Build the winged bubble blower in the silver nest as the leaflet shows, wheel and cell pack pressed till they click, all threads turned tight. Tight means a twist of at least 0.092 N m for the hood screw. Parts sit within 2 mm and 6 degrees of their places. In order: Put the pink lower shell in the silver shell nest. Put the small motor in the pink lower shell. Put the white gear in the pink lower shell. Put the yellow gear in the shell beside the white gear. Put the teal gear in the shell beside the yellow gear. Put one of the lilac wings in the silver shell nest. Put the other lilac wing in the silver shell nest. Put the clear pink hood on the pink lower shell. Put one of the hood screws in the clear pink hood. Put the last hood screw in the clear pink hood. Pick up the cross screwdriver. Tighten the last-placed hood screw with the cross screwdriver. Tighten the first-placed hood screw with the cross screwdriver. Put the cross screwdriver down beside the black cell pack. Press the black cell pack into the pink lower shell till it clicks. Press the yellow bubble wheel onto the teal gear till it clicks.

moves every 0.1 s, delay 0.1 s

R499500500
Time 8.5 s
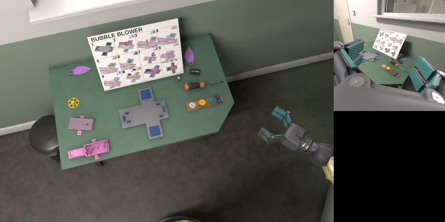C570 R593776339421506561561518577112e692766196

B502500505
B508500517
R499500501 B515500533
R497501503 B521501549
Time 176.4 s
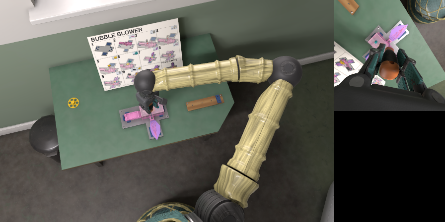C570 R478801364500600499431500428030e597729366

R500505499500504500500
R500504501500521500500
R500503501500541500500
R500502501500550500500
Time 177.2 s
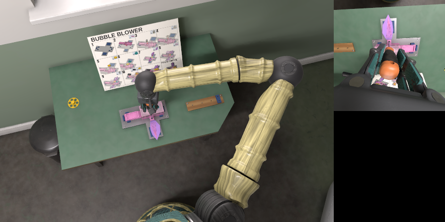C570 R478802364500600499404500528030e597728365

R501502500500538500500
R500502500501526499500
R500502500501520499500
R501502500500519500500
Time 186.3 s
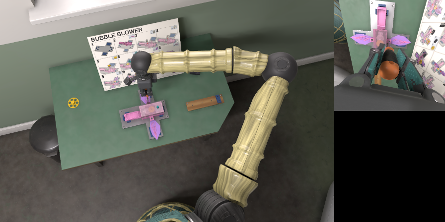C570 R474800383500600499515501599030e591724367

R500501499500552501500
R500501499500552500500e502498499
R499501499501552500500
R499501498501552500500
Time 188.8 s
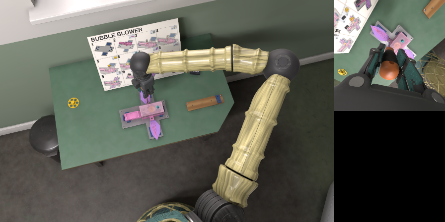C570 R473798381500600499574499433030e590719366

R501499500500450500500
R501499499500450500500
R502499500501450500500e504509501
R502500501501449500500
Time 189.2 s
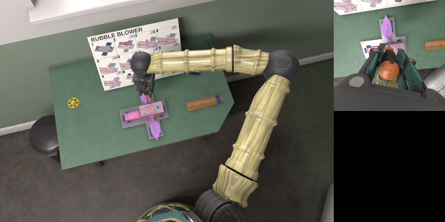C570 R473798381500600499600500502030e591721366

R501500501500449500500
R500500501500449500500
R500499501500450500500
R500499501500450500500
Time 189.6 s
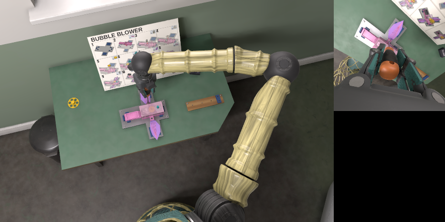C570 R474799382500600499571501571030e592723366

R500499502500449500500e499508502
R499500502500449500500
R499500501500449500500
R498499501500450500500
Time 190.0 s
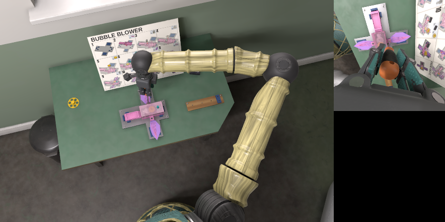C570 R474799383500600499502501600030e592725367

R498499500501450500500
R498499500501449500500
R498500500500449500500e499506502
R498500500500449500500
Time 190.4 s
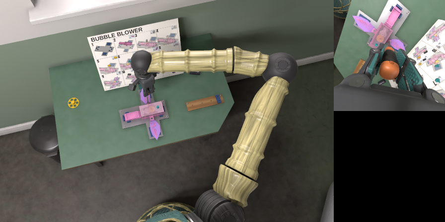C570 R473798383500600500432500574030e592727368

R498500500500450500500
R498499499500450499500
R498499499500449499500
R498499499500449500500e500504501
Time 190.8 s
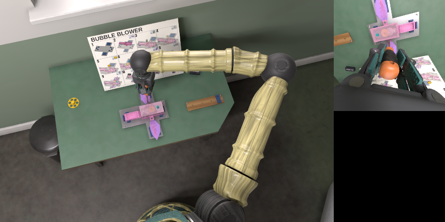C570 R473798383500600499400500507030e591727368

R498499498500450500500
R499500498500465500500
R499499499500485500500
R499499499
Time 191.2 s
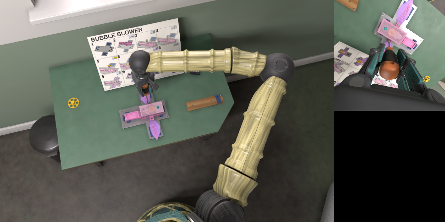C570 R472799383500600499414500449030e591728369

hold
hold
R500501500
R500503500
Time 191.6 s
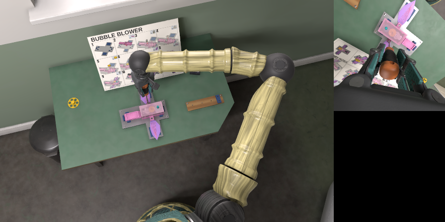C570 R472799383500600499414500448030e591728369

R500505500
R500506499
R500505499501515500500
R501503500501536500500e501503500
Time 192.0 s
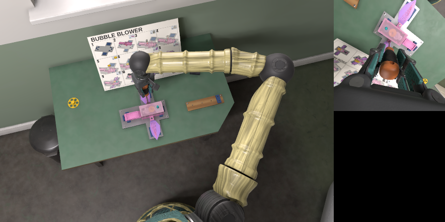C570 R472800383500600500410500456030e590729369

R501503501500549501500
R502502501500552501500
R502502501500552500500
R501502500500552500500
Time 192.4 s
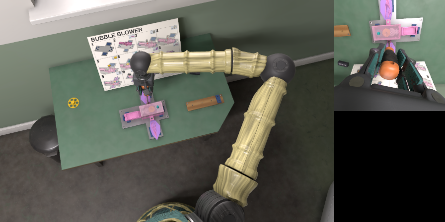C570 R473801383500600499404500528030e591728368

R501502500500553500500
R502502499500553500500
R501502499500552500500e503499499
R501502499500552500500
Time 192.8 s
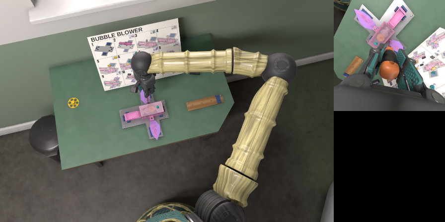C570 R474801383500600499452500588030e592727368

R501502499500552500500
R501502499500552500500
R501502498500553500500e500501500
R500502498500553500500
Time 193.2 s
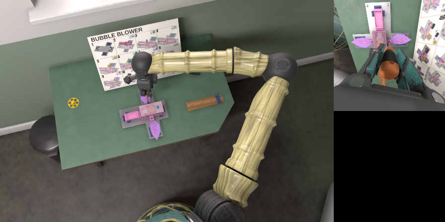C570 R474801383500600499528501596030e592726367

R500502498500552500500
R500502498500552500500
R499502498501552500500
R499502498500552500500
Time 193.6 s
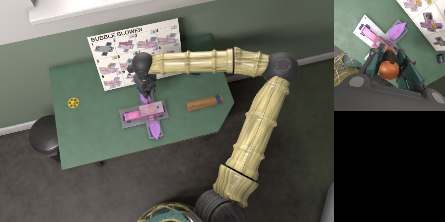C570 R474801382499600499587501549030e592724367

R499502499500553500500e498497500
R499502499500553500500
R499502499500552499500
R498502499500552499500
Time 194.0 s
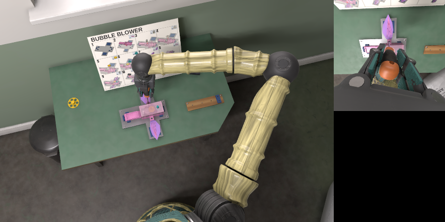C570 R474801382499600499596501474030e591722367

R498502499500552499500e497495500
R499502499500553500500
R499502500500553500500
R499502500500543499500
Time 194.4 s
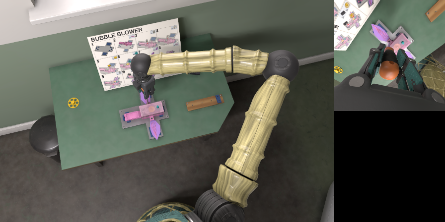C570 R473801382499600499550500413030e590719366

R499502500500522499500
hold
hold
hold
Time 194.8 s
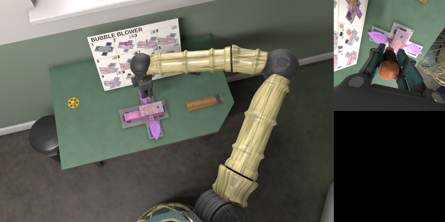C570 R473801382499600499532500405030e589718366

R500502499
hold
R500500499500498499500
R501496499500493499500e502502500
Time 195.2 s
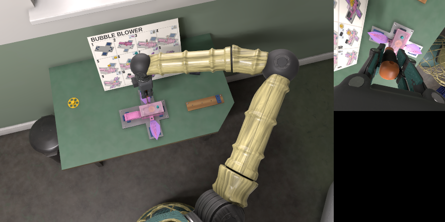C570 R473801382499600500533500406030e589718366

R501494499500481499500e503503500
R500494498500465500500e503503500
R499496498500454500500e502505501
R501499499500450500500
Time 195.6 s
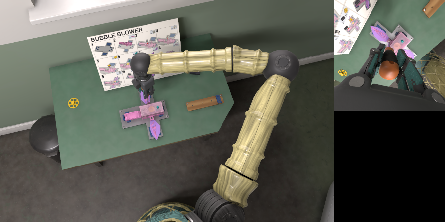C570 R473799381500600499573500431030e590720366

R502500500500449500500
R502500500501449500500
R502499500501450500500
R501499500500450499500e502507501
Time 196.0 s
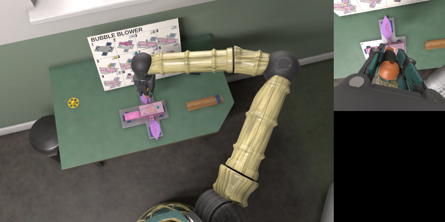C570 R474799381500600500600500500030e592722366

R501499501500449499500
R501500502500449500500
R500499502500449500500
R500499501500449500500
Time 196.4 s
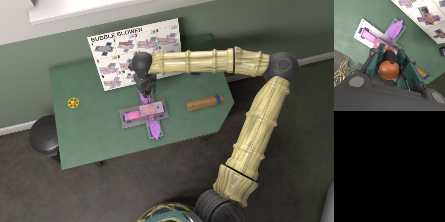C570 R474799382500600499572501570030e592724367

R499500501500450500500
R500500501500450500500e500508502
R500500501501449500500
R499500502500449500500
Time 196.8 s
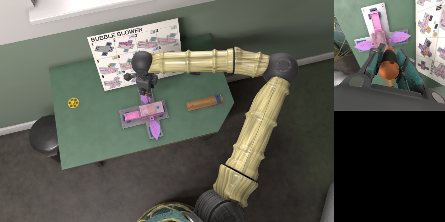C570 R474799383500600500504500600030e593726367

R498499501500449500500
R497499501500450500500
R498499501501450500500
R498499500501449500500e497506502
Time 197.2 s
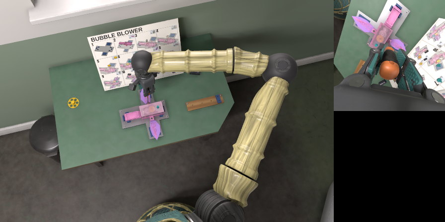C570 R474799384500600500434500575030e592727368

R497499499500449500500
R498500499500449499500
R498500499500449499500
R498499499500450500500
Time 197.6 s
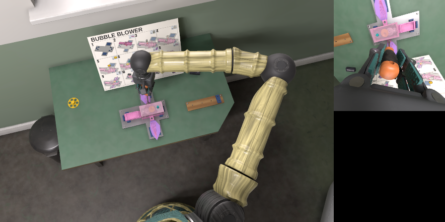C570 R473799384500600499400500508030e591728368

R498499499500450500500
R498499498501454500500e500505501
R499500498501472500500
R500500499500491500500
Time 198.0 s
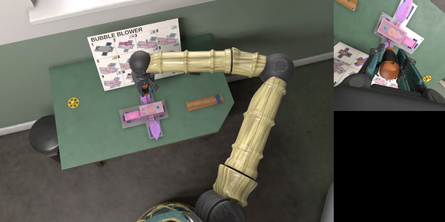C570 R472799383500600500414500449030e591730369

hold
hold
R499501499
R499503499
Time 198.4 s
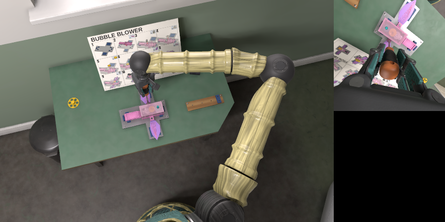C570 R472799383500600500414500448030e591730369

R499505499
R500505499500503500500
R500503500500521500500
R501503501500541500500
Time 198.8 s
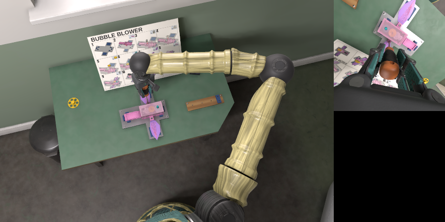C570 R472801383500600500408500460030e591730369

R501502501500550500500
R502502501500552500500
R502502500500552500500e502499499
R502502500500553500500
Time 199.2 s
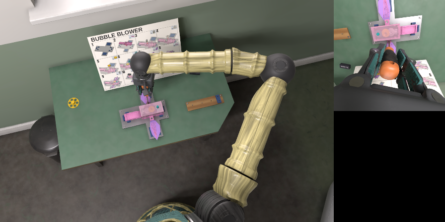C570 R473801384500600499406500534030e591728368

R502502500500552500500
R501502499500552500500
R501502499500552500500e500500500
R501502499500552500500
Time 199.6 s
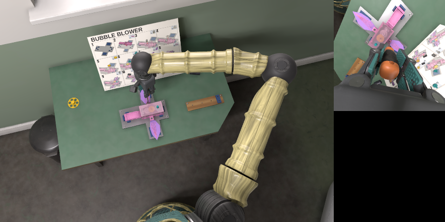C570 R474801383500600500457500590030e592727368

R501502499500553500500
R501502498500553500500
R501502498500552500500
R500502498500552500500e499500500
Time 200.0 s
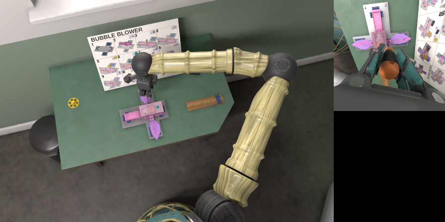C570 R474801383499600499533501594030e592726367

R500502498500552500500
R500502498500553500500
R500502498500553500500
R499502498500552499500
